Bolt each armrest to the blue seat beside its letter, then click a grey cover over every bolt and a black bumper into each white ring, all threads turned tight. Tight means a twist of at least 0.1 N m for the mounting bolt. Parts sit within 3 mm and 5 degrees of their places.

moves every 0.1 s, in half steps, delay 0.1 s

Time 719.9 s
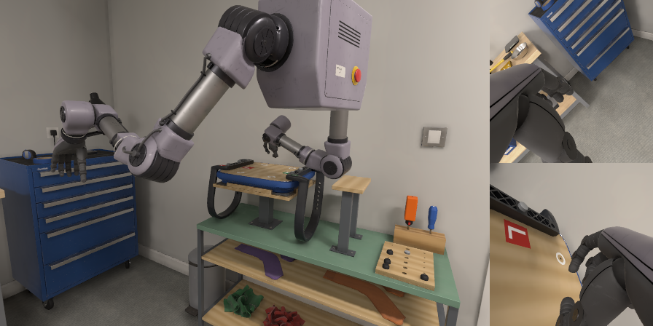C509 R540545586519592535471471591019t515523609i523570610m505543574r489540566l473537560e589540490 L365547462500600500572500431096t515512623i526395624m505394625r484394622l460398603e447523404

R585498436520532493500
R585498434518534492500
R586498433520534493500
R584498434521532491500
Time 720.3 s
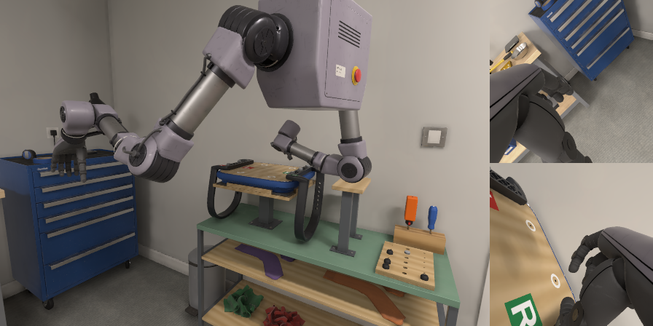C509 R558544573532585541492459591019t515523609i523570610m505543574r489540566l473537560e599537472 L365547462500600500572500431096t515512623i526395624m505394625r484394622l460398603e447523404

R584500432521532491500
R582500431521534491500
R582500427521534491500
R582500427521532491500
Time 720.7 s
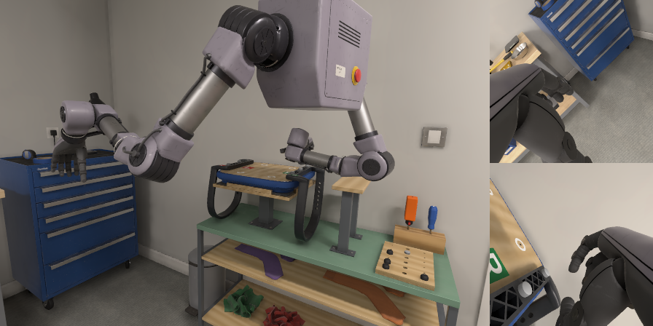C509 R576543559547576545510445583019t515523609i523570610m505543574r489540566l473537560e609530457 L365547462500600500572500431096t515512623i526395624m505394625r484394622l460398603e447523404

R583502425521530491500
R581502424523530492500
R576504424523530490500
R575504422523528490500
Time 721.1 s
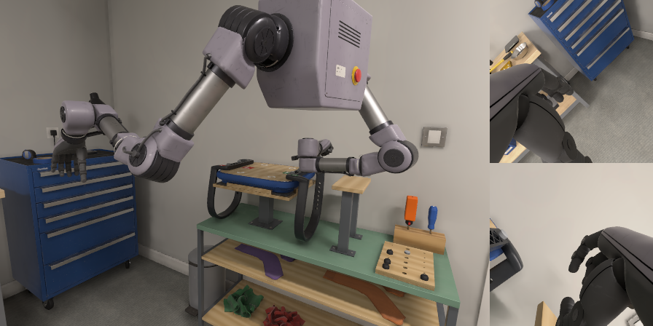C509 R594543543560566545523432569019t515523609i523570610m505543574r489540566l473537560e618521446 L365547462500600500572500431096t515512623i526395624m505394625r484394622l460398603e447523404

R575506422521528491500
R576508420521526491500
R576512420523526492500
R574516419522524493500
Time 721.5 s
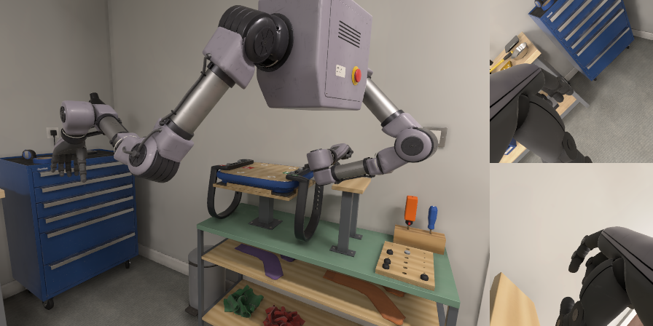C509 R611543526573554542530420552019t515523609i523570610m505543574r489540566l473537560e624511438 L365547462500600500572500431096t515512623i526395624m505394625r484394622l460398603e447523404

R571522420519524495500
R571532420517520496500
R568542423513516499500
R565556431510514502500
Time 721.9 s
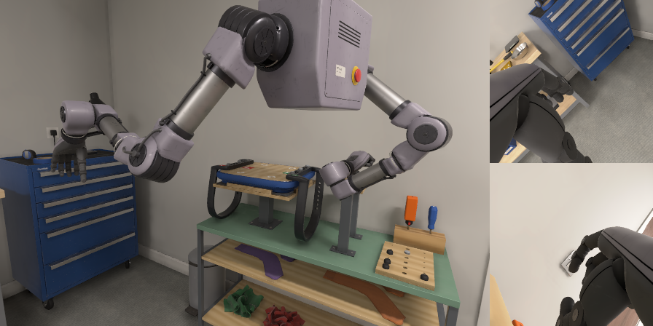C509 R626548510580546539533412535019t515523609i523570610m505543574r489540566l473537560e626504433 L365547462500600500572500431096t515512623i526395624m505394625r484394622l460398603e447523404

R561568436508510507500
R555580446504508512500
R551588457499506515500
R548594471497506518500
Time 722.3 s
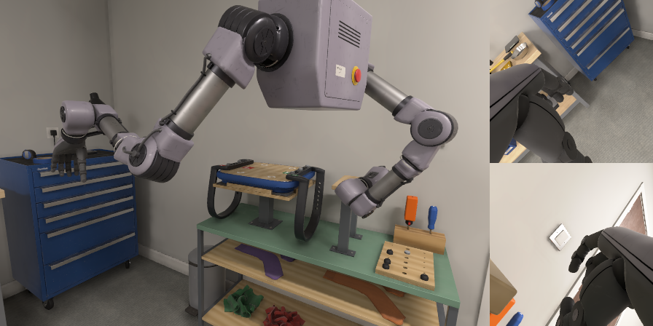C509 R639563497580548536540413528019t515523609i523570610m505543574r489540566l473537560e626504432 L365547462500600500572500431096t515512623i526395624m505394625r484394622l460398603e447523404

R547596479495504524500
R548598486491504529500
R550598487490502532500
R548590493488502536500
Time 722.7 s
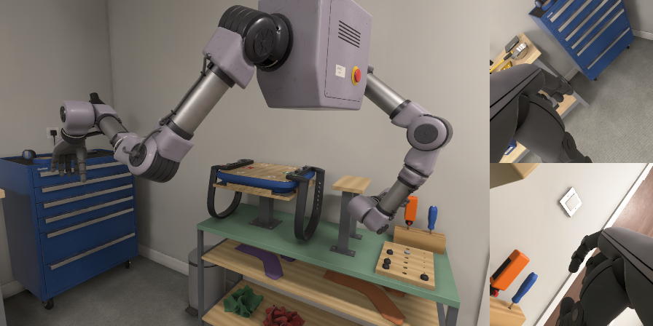C509 R649584493571563532555422530020t515523609i523570610m505543574r489540566l473537560e627507436 L365547462500600500572500431096t515512623i526395624m505394625r484394622l460398603e447523404

R547586495486502537500
R545578500486502537500
R544572504486502537500
R539560511486504537500
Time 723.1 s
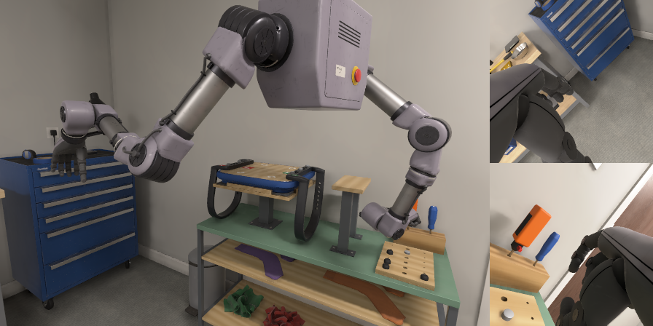C509 R658603492552582525573442536020t515523609i523570610m505543574r489540566l473537560e631507441 L365547462500600500572500431096t515512623i526395624m505394625r484394622l460398603e447523404

R536552518486506537500
R532546529486506537500
R528540534484508535500
R521538540484510535500
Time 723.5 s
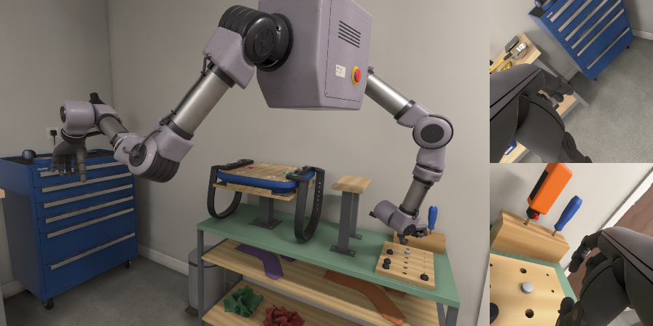C509 R665615496529595514587467537020t515523609i523570610m505543574r489540566l473537560e639504450 L365547462500600500572500431096t515512623i526395624m505394625r484394622l460398603e447523404

R518536543485512533500
R514536546486512531500
R511536545487512529500
R505536532490508520500
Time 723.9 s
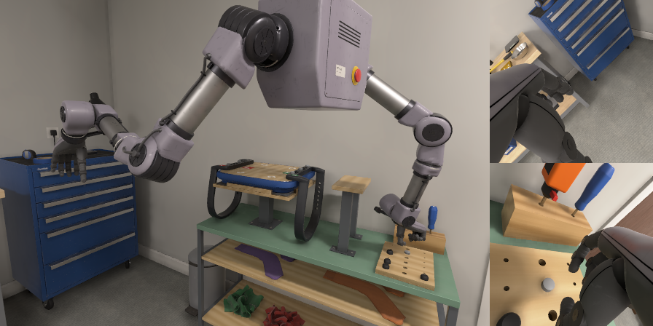C509 R667623505507600503595493531020t515523609i523570610m505543574r489540566l473537560e643505461 L365547462500600500572500431096t515512623i526395624m505394625r484394622l460398603e447523404

R502538516496504509500
R499526502
R499510497
hold
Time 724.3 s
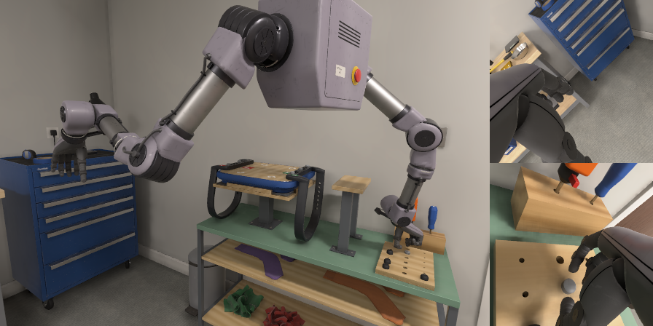C509 R667629507500600500596500529020t515523609i523570610m505543574r489540566l473537560e641509464 L365546462500600500572500431096t515512623i526395624m505394625r484394622l460398603e447523404

hold
hold
R514510497500498500500
R526520495500494500500
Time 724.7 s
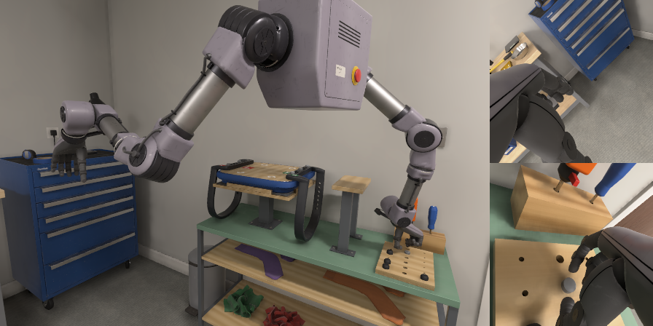C509 R668629507500600500596500529020t515523609i523570610m505543574r489540566l473537560e641509464 L365547462500600500572500431096t515512623i526395624m505394625r484394622l460398603e447523404

R523526496
R511524498
R502516501
hold
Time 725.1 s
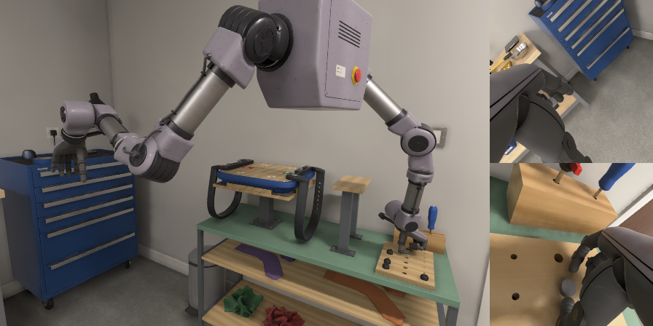C509 R672634507500600500595500531019t515523609i523570610m505543574r489540566l473537560e637514466 L365547462500600500572500431096t515512623i526395624m505394625r484394622l460398603e447523404

hold
Rt501502500i500499500
Rt500505500i499495500
hold
Ri500495500
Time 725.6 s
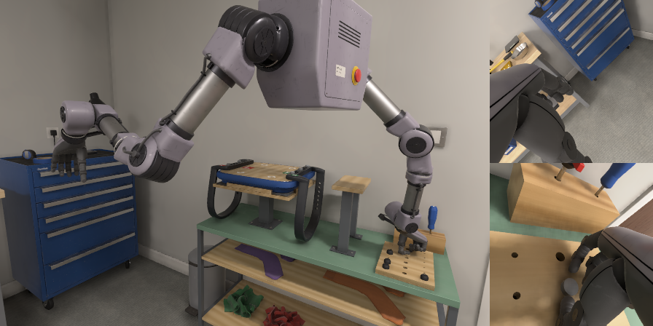C509 R672634507500600500595500531015t515525608i523568609m505543574r489540566l473537560e637514466 L365547462500600500572500431096t515512623i526395624m505394625r484394622l460398603e447523404

Ri499495500
hold
Rt500502500i499495500
Rt500498500i499495500
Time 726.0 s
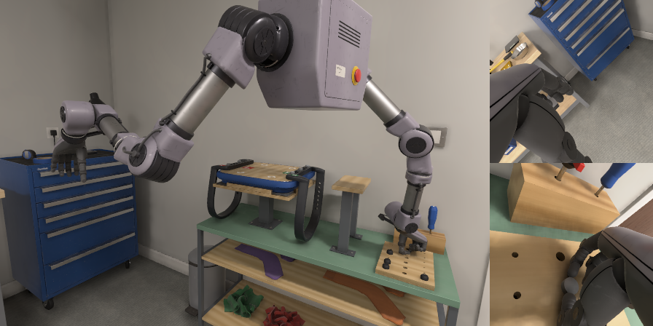C509 R672634507500600500595500531010t515527608i522562609m505543574r489540566l473537560e637514466 L365547462500600500572500431096t515512623i526395624m505394625r484394622l460398603e447523404

hold
Rt501502499i500499499r500500499l500500499
Rm500500498r500500498l500500498
Rt501504499i500500499m500500497r500500497
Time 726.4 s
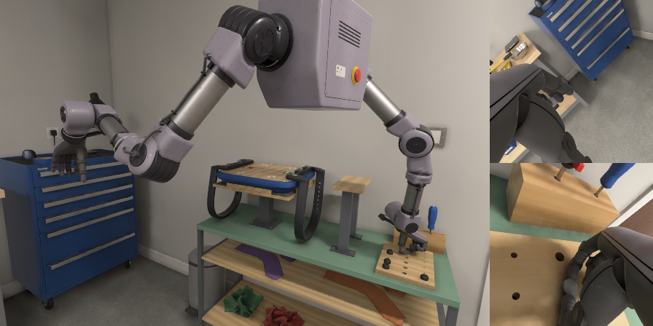C509 R672634507500600500595500531010t515527608i522559609m505543574r489540565l473537559e637514466 L365547462500600500572500431096t515512623i526395624m505394625r484394622l460398603e447523404

Rt500503500i500498500m500500497r500500497l500500498
Rm500500497l500501498
hold
R500498500
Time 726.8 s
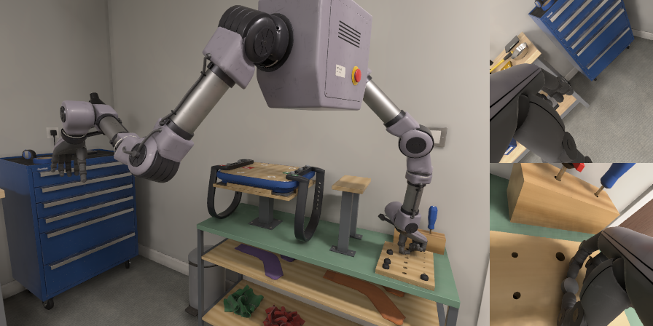C509 R672634507500600500595500531009t516528608i522560610m505543570r489540562l473538556e637514466 L365547462500600500572500431096t515512623i526395624m505394625r484394622l460398603e447523404

R500482500499498502500
R499462497500496500500
R497444486504492491500
R491436473508488479500
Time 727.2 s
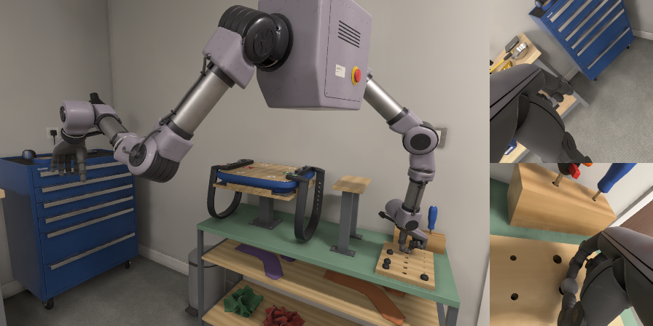C509 R672629506501600500594499533009t515528608i522560610m505543569r489540562l473538556e642507463 L365547462500600500572500431096t515512623i526395624m505394625r484394622l460398603e447523404

R483444461511488472500
R479454460514488469500
R475460460516488465500
R472462461516490463500
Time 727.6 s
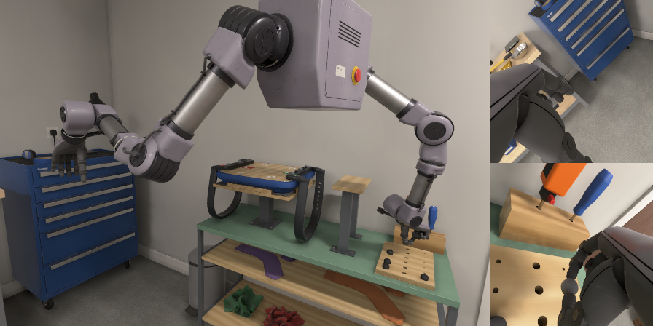C509 R669617499521597509589477540009t515528608i522560610m505543569r489540562l473538556e641503452 L365547462500600500572500431096t515512623i526395624m505394625r484394622l460398603e447523404

R465460467518492464500
R461456472518492464500
R459448478516494463500
R456440485514496463500
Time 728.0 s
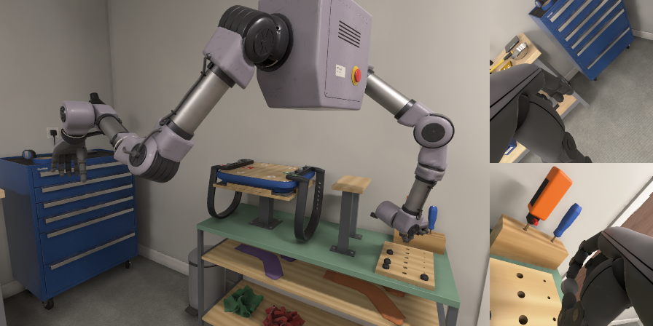C509 R663608493544587522577451541009t515528608i522560610m505543569r489540562l473538556e634505443 L365547462500600500572500431096t515512623i526395624m505394625r484394622l460398603e447523404

R450430491514498463500
R445424498516498463500
R443414504516498463500
R441408507514500465500
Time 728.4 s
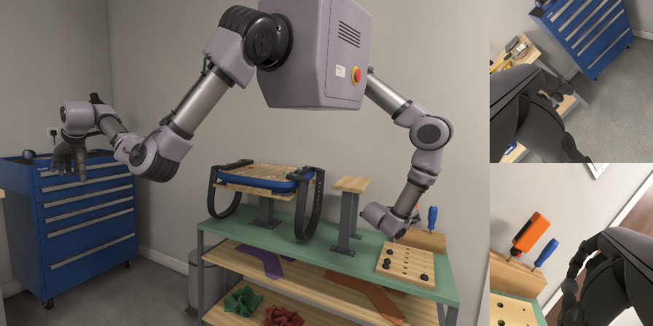C509 R654592492564570531560429536009t515528608i522560610m505543569r489540562l473538556e628506436 L365547462500600500572500431096t515512623i526395624m505394625r484394622l460398603e447523404

R444404511512502468500
R447404516511500472500
R448402523509500478500
R449404532506500485500
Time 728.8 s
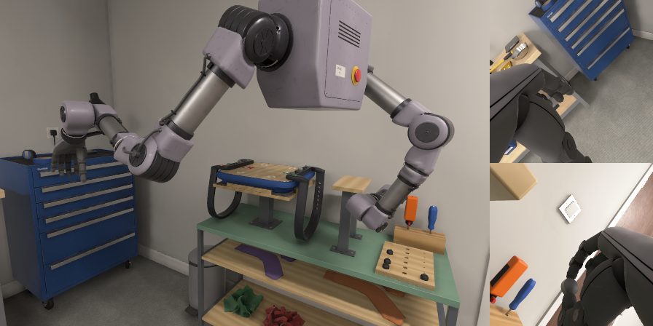C509 R642571495577552535544415530009t515528608i522560610m505543569r489540562l473538556e626504432 L365547462500600500572500431096t515512623i526395624m505394625r484394622l460398603e447523404

R446410546
R444420556499498497500
R440430567497496501500
R434442575496494505500
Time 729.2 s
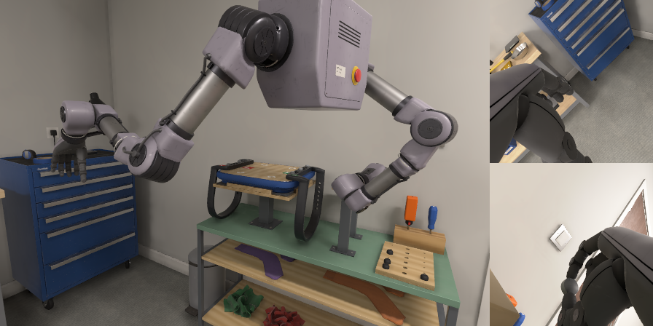C509 R631552504579549536540413529009t515528608i522560610m505543569r489540562l473538556e626504432 L365547462500600500572500431096t515512623i526395624m505394625r484394622l460398603e447523404

R431456585493492508500
R430468587489492511500
R429478588488490515500
R427484590489488517500
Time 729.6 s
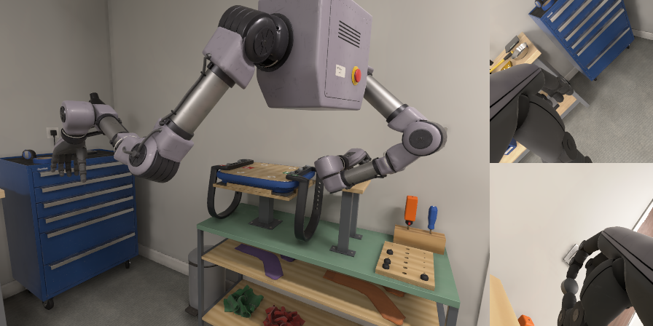C509 R616544522574557536545419537009t515528608i522560610m505543569r489540562l473538556e622515441 L365547462500600500572500431096t515512623i526395624m505394625r484394622l460398603e447523404

R429490588489486517500
R429494588487486516500
R429496590485486518500
R429498588486486518500
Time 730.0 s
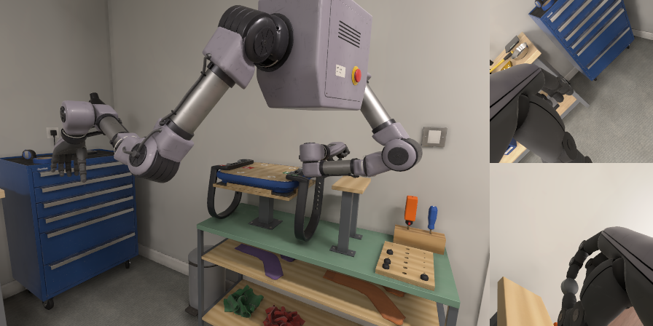C509 R601542541563569536550429549009t515528608i522560610m505543569r489540562l473538556e614527456 L365547462500600500572500431096t515512623i526395624m505394625r484394622l460398603e447523404

R429500588487484516500
R430500587487484516500
R427500588485484516500
R428500586485484516500
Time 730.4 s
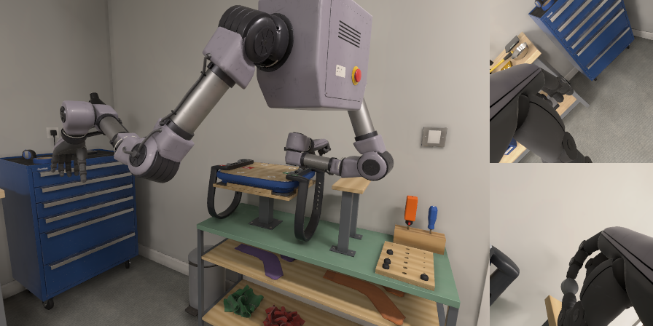C509 R585543559550579534553441561009t515528608i522560610m505543569r489540562l473538556e603536473 L365547462500600500572500431096t515512623i526395624m505394625r484394622l460398603e447523404

R427502590485484516500
R427502588487486516500
R427502588486486514500
R426502585486484514500
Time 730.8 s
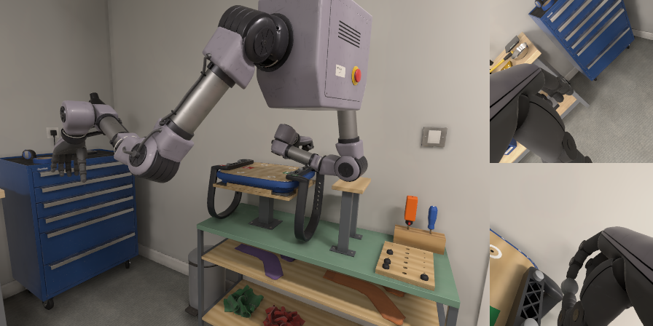C509 R569544578537588530551453572009t515528608i522560610m505543569r489540562l473538556e590539492 L365547462500600500572500431096t515512623i526395624m505394625r484394622l460398603e447523404

R426504585486484514500
R426506585487486512500
R424506584487488512500
R424506584487488512500
